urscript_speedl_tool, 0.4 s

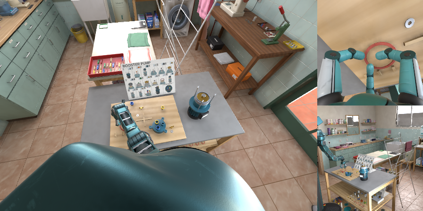R -270 823 402, 0 100 0, 72 0 -69, 30, tips 0 -23 136, 20 12 136, -20 11 136. Base. Head 34 57. Camera 866, 0 84 54, 100 0 0

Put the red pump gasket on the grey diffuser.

speedl(in_tool([-0.002, -0.001, 0.001, -0.01, 0.00, 0.00]), a=5)
rq_move(204)
set_thumb([0.000, 0.000, 0.000])
set_index([0.000, 0.000, 0.000])
set_middle([0.000, 0.000, 0.000])
set_base([0.000, 0.000, 0.000])
set_head([0.00, 0.00])
